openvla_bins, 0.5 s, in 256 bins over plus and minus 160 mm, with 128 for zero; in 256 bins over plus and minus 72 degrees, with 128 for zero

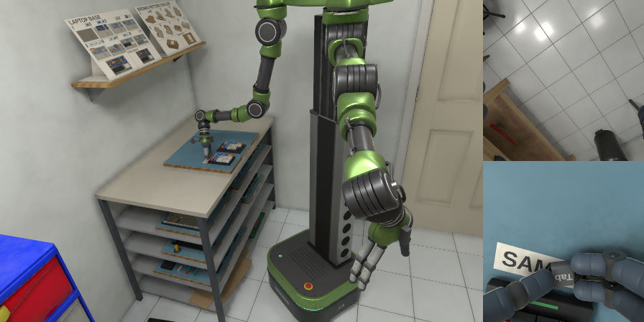R -193 -17 1860, 9 87 49, -3 -49 87, 13, tips 0 -15 130, 12 14 131, -12 14 131. L 308 228 699, 10 86 50, 87 -32 38, 126, tips 0 75 145, 12 -74 147, -12 -74 147. Base. Camera 906, -10 -86 -49

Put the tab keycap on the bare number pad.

128 104 118 130 115 131 0 128 129 128 128 126 128 128 126 128 128 128 128 128 128 128 255 128 128 128 128 128 128 128 128 128 128 128 128
